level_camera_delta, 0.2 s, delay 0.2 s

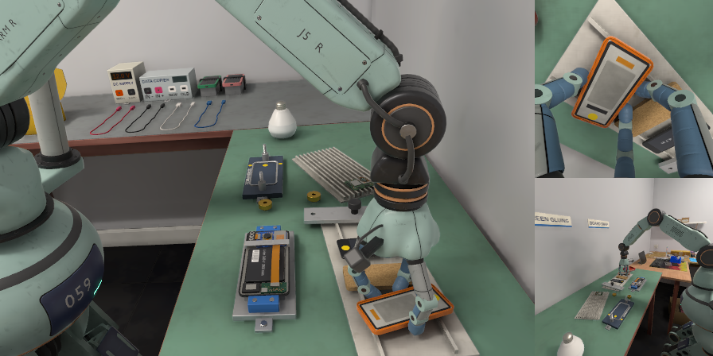R 135 399 416, 0 100 1, -27 0 96, 48, tips 0 -52 147, 18 13 147, -17 13 147. Base. Camera 430, -4 45 89, 100 8 0

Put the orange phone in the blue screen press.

R495453510500500500484t500513499i496493498m504493497 B500500500
